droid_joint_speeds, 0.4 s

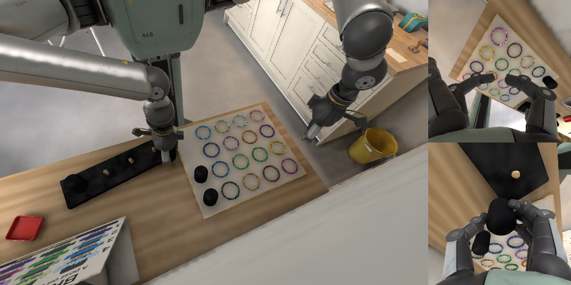R joints 109 27 -115 117 -69 8 21, 448 -108 81, 0 -1 -100, -92 38 0, 44, tips 0 -29 145, 23 24 146, 0 32 147, -23 23 146. L joints 127 31 -132 79 -76 34 -105, 615 301 230, 1 -1 -100, 56 -83 1, 16, tips 0 18 129, 23 -103 129, 0 -16 130, -23 -103 129. Torso joints 742. Base. Camera 780 -141 713, -42 28 -86, 40 91 9

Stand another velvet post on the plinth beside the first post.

[0.26, 0.67, -0.27, 0.35, -0.02, -0.03, -1.05, 0.77, 0.000, 0.000, 0.000, 0.000, 0.000, 0.000, 0.000, 0.000, 0.000, 0.000, 0.000, 0.000, 0.00, 0.00, 0.00, 0.00, 0.00, 0.00, 0.00, 0.88, 0.000, 0.000, 0.000, 0.000, 0.000, 0.000, 0.000, 0.000, 0.000, 0.000, 0.000, 0.000, 0.002, 0.000, 0.000, 0.000]
